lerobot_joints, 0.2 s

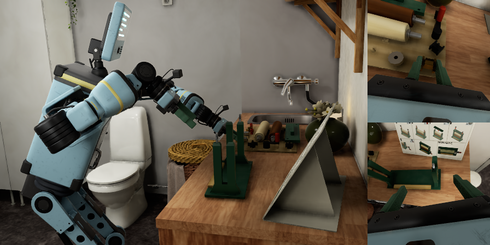R joints 143 91 -89 127 -102 79 41, 464 -442 1140, 70 -6 -71, -8 -100 0, 110. L joints 117 23 -109 84 -143 38 74, 710 59 932, 77 -29 -57, -36 -93 0, 31. Torso joints 417. Base. Camera 395 -1591 1381, 4 98 -21, 100 -5 -6
{"right_j1.pos": 143.1, "right_j2.pos": 90.8, "right_j3.pos": -89.3, "right_j4.pos": 126.5, "right_j5.pos": -102.2, "right_j6.pos": 78.8, "right_j7.pos": 40.7, "right_grip.pos": 100, "left_j1.pos": 116.5, "left_j2.pos": 23.3, "left_j3.pos": -108.7, "left_j4.pos": 83.7, "left_j5.pos": -143.2, "left_j6.pos": 38.3, "left_j7.pos": 74.3, "left_grip.pos": 28, "t1.pos": 416.9, "forward.pos": 0.0, "left.pos": 0.0, "turn_left.pos": 0.0}

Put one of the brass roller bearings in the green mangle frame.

{"right_j1.pos": 143.1, "right_j2.pos": 90.8, "right_j3.pos": -89.3, "right_j4.pos": 126.5, "right_j5.pos": -102.2, "right_j6.pos": 78.8, "right_j7.pos": 40.7, "right_grip.pos": 100, "left_j1.pos": 120.8, "left_j2.pos": 23.5, "left_j3.pos": -108.2, "left_j4.pos": 87.8, "left_j5.pos": -140.0, "left_j6.pos": 43.2, "left_j7.pos": 75.4, "left_grip.pos": 25, "t1.pos": 416.9, "forward.pos": 0.0, "left.pos": 0.0, "turn_left.pos": 0.0}
